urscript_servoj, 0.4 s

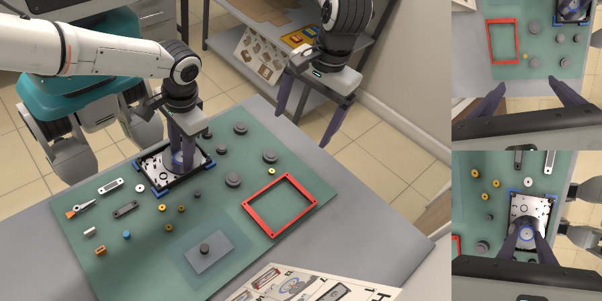R joints 105 1 -116 94 -75 64 -1, 388 43 36, -1 0 -100, -100 5 1, 41. L joints 99 39 -97 78 97 -90 -48, 548 254 137, 0 0 -100, -100 -7 0, 112. Torso joints 349. Base. Camera 767 -222 634, -42 46 -78, 66 75 9
servoj([1.8280, 0.0088, -2.0312, 1.6349, -1.3095, 1.1118, -0.0168]) # right
rq_move(172) # right
servoj([1.7322, 0.6892, -1.6924, 1.3602, 1.6955, -1.5769, -0.8364]) # left
rq_move(33) # left
set_torso([0.349])
set_base([0.000, 0.000, 0.0000])

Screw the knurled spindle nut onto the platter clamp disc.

servoj([1.8738, 0.0717, -2.0063, 1.6903, -1.2867, 1.1410, -0.0317]) # right
rq_move(180) # right
servoj([1.7326, 0.6879, -1.6925, 1.3603, 1.6954, -1.5774, -0.8352]) # left
